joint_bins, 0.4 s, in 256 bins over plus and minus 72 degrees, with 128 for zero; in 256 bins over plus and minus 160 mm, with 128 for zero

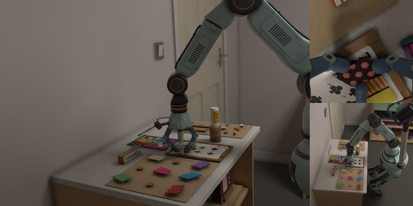R joints -14 24 111 -5 34 88, 418 107 810, 0 0 -100, 33 -94 0, 36, tips 0 -27 132, 21 13 132, -23 14 133. Torso joints 194. Base. Camera 50 1199 1253, 38 -90 -22, -93 -37 -7

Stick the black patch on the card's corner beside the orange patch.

128 128 128 128 128 128 73 128 123 129 132 130 129 124 131 129 128 128 128 128
